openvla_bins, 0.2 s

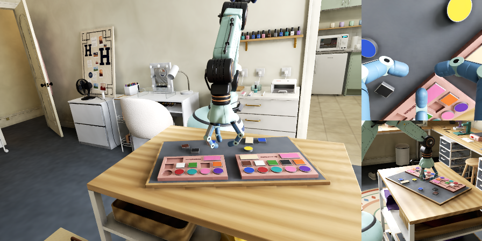R 141 85 757, 8 94 32, 9 32 -94, 40, tips 0 -28 132, 24 13 133, -24 14 133. Base. Camera 384, -9 -94 -33

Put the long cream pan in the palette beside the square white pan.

156 120 149 129 151 135 72 128 128 128 128 128 128 128 128 128 128 128 128
